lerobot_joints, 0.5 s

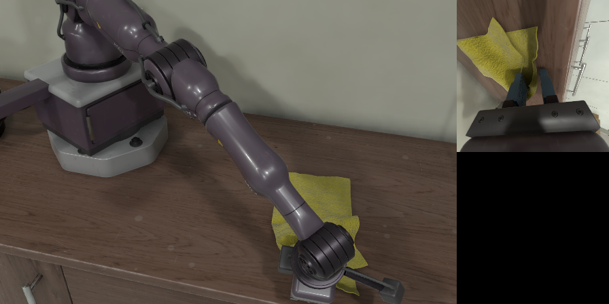R joints 16 89 14 29 7 84 -43, 518 -45 827, -27 43 -86, 40 -77 -50, 27. Camera 700 -470 1392, -50 62 -61, 77 64 2
{"j1.pos": 15.9, "j2.pos": 88.5, "j3.pos": 14.4, "j4.pos": 29.2, "j5.pos": 6.7, "j6.pos": 84.2, "j7.pos": -42.7, "grip.pos": 29}

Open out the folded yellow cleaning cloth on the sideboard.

{"j1.pos": 16.1, "j2.pos": 87.7, "j3.pos": 14.4, "j4.pos": 30.2, "j5.pos": 6.7, "j6.pos": 84.0, "j7.pos": -42.6, "grip.pos": 32}
